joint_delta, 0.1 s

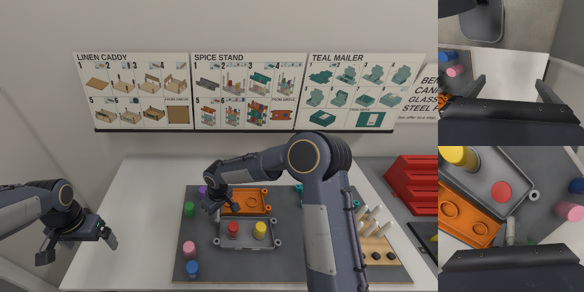R joints -19 56 10 91 -36 48 8, 470 8 92, 0 1 -100, -71 71 0, 18. L joints -9 -1 -30 124 -25 52 -7, 298 349 217, 0 0 -100, 0 100 0, 110. Torso joints 585. Base. Head 0 41. Camera 57 2 787, 75 0 -66, 0 -100 0

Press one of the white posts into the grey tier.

R500500500500500501500515 B500500500 E499500
